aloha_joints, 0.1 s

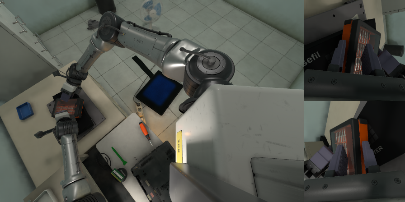R joints 80 41 -124 65 17 24 -57, 669 -289 92, 53 64 -56, 13 -71 -69, 31. L joints 56 -8 -79 50 16 -34 -76, 658 -178 92, 69 -44 -57, 9 -74 67, 33. Torso joints 23. Base. Camera 164 -55 728, 3 -36 -93, -100 -7 0
[0.986, -0.135, -1.384, 0.879, 0.273, -0.598, -1.322, 0.35, 1.395, 0.724, -2.166, 1.127, 0.295, 0.421, -0.987, 0.33, 0.023, 0.000, 0.000, 0.000]

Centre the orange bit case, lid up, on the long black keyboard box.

[0.974, -0.171, -1.378, 0.823, 0.244, -0.545, -1.305, 0.32, 1.356, 0.696, -2.133, 1.087, 0.306, 0.456, -0.997, 0.29, 0.023, 0.000, 0.000, 0.000]
